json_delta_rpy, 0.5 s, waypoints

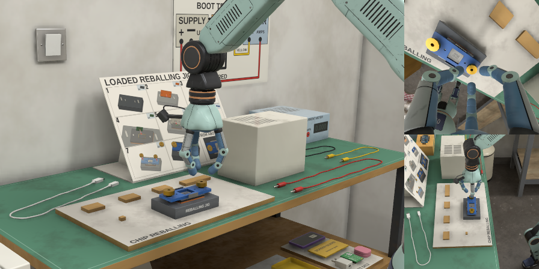R 523 -114 99, 0 0 -100, -23 -97 0, 34, tips 0 -25 147, 21 13 146, -22 12 147. Camera -38 959 445, 45 -87 -22, -88 -47 2

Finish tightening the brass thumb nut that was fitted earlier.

{"arm": {"position": {"x": -5.7, "y": 1.3, "z": 58.9}, "rotation": {"roll": -0.6, "pitch": -2.1, "yaw": 0.0}, "grip": 0.42, "thumb": {"thumb_x": 0.0, "thumb_y": -13.0, "thumb_z": 0.0}, "index": {"index_x": 12.0, "index_y": 6.0, "index_z": 0.0}, "middle": {"middle_x": -11.0, "middle_y": 7.0, "middle_z": 0.0}}}
